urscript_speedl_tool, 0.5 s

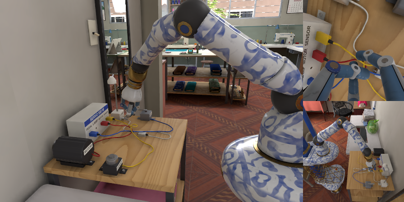R -122 370 868, -29 94 18, 87 34 -36, 17, tips 0 21 120, 12 6 146, -12 7 146. Base. Camera 448, -1 33 94, 100 3 0

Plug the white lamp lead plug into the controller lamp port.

speedl(in_tool([-0.009, 0.205, -0.085, 0.29, -0.17, -0.15]), a=5)
rq_move(226)
set_thumb([0.000, 0.000, 0.000])
set_index([0.000, 0.000, 0.000])
set_middle([0.000, 0.000, 0.000])
set_base([0.000, 0.000, 0.000])
